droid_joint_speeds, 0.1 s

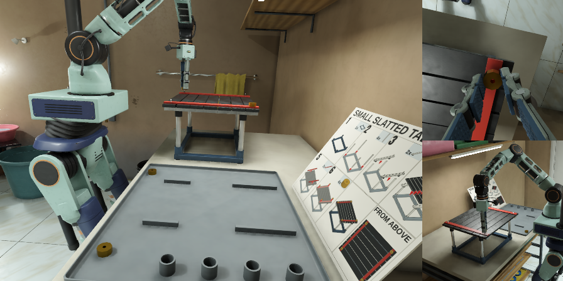R joints -7 46 73 100 -47 71 -114, 298 401 262, -1 0 -100, -45 89 0, 26. Torso joints 417. Base. Camera 474 -890 362, -2 96 -28, 100 4 5

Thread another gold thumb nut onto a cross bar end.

[-0.01, 0.03, -0.05, 0.04, -0.04, -0.07, 0.02, 0.88, 0.000, 0.000, 0.000, 0.00]
